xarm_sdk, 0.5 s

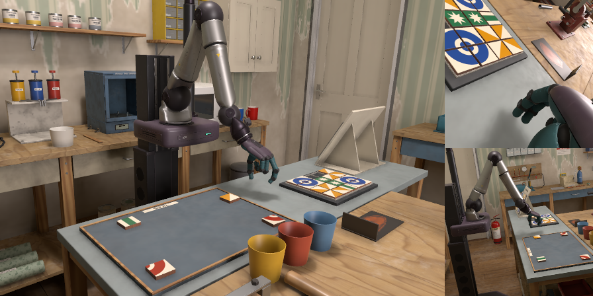R 491 40 922, 1 2 -100, 93 37 2, 56, tips 15 12 124, 24 82 126, 6 82 126, -10 40 66, -21 39 60. Base. Camera 1239 -850 1311, -71 66 -24, 68 73 3
arm.set_servo_cartesian([490.9, 40.4, 921.7, 178.8, -1.0, 112.1])
arm.set_gripper_position(492)
arm.move_thumb(15.1, 11.5, 124.4)
arm.move_index(23.8, 82.2, 125.7)
arm.move_middle(6.3, 81.9, 125.6)
arm.move_ring(-10.1, 40.1, 66.0)
arm.move_little(-21.5, 38.6, 59.9)
base.move(0.0, 0.0, 0.0)

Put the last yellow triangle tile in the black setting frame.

arm.set_servo_cartesian([477.0, -89.0, 904.9, 179.5, 0.1, 92.1])
arm.set_gripper_position(494)
arm.move_thumb(15.0, 11.0, 124.1)
arm.move_index(23.8, 82.4, 125.7)
arm.move_ring(-10.1, 40.1, 65.6)
arm.move_little(-21.2, 38.6, 60.1)
